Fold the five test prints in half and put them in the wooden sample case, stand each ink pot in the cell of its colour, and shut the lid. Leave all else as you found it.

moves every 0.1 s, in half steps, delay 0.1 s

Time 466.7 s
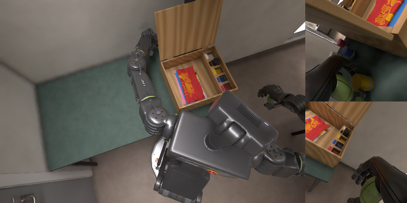C571 R646748340500600499483501599038t508506624i521562625m504557625r488558622l472559609e687700250 L518787442501598521400500505039t515481625i523427625m506427625r490460566l479461560e479715368

Li500505500m500505500
Lt500499500i500501500m500501500
Lt501493499i500502500m500503499r500500499l500499499
Lt501487497i499504499m500505498r500500497l501500497
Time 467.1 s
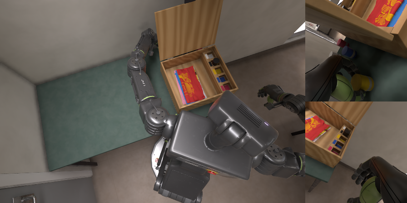C571 R646748340500600499483501599038t508506624i521562625m504557625r488558622l472559609e687700250 L518787442501598521400500505037t515481625i524429626m506429626r490460566l479461560e479715368

Lt501484496i499506498m500507497
L501498498i499507498r500500497l501500497
Lt501485497i499509498m500509497r500500497l501500497
Lr500500497
